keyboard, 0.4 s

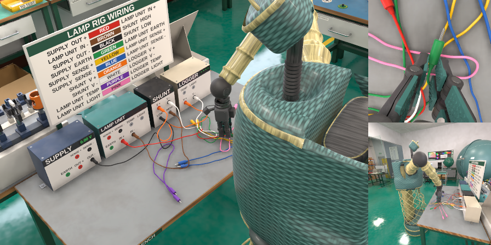R 81 1235 1477, 6 100 -1, -30 1 -96, 13. Base. Camera 2064, -5 62 78, 100 8 0

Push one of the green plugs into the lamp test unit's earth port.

> a65 r9 s22 e32 l1 x6
